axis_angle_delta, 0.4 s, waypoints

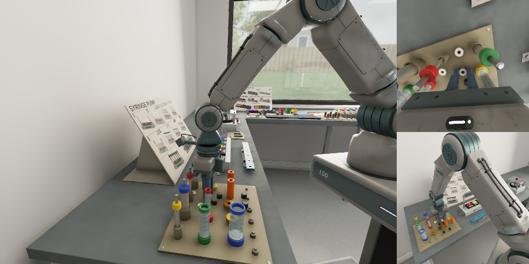R 567 -55 23, -1 0 -100, -53 -85 1, 17. Camera 679 421 338, -17 -95 -26, -98 18 -1

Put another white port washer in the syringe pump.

position: -0.6 -1.5 12.2; rotation: -0.02 -0.07 -1.00 3.7; gripper: 0.0
